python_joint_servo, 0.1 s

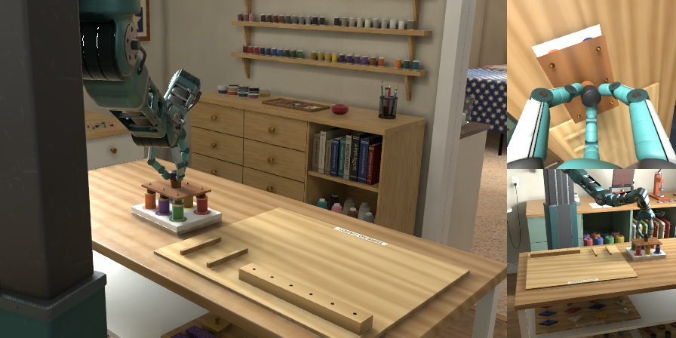R joints -18 52 55 32 -100 90, 630 211 968, 21 -9 -97, 36 -92 16, 29, tips 0 -24 152, 19 11 151, -20 12 151. Torso joints 706. Base. Camera -633 -582 1404, 88 39 -27, 42 -91 2
arm.servo_j([-0.306, 0.911, 0.966, 0.555, -1.740, 1.563])
arm.gripper.move(0.029)
arm.move_thumb(0.000, -0.024, 0.152)
arm.move_index(0.019, 0.011, 0.151)
arm.move_middle(-0.020, 0.012, 0.151)
torso.move(0.706)
base.move(0.000, 0.000, 0.000)

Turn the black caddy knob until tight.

arm.servo_j([-0.282, 1.025, 0.722, 0.557, -1.894, 1.082])
arm.gripper.move(0.027)
arm.move_thumb(0.000, -0.023, 0.151)
arm.move_index(0.017, 0.010, 0.150)
arm.move_middle(-0.019, 0.011, 0.151)
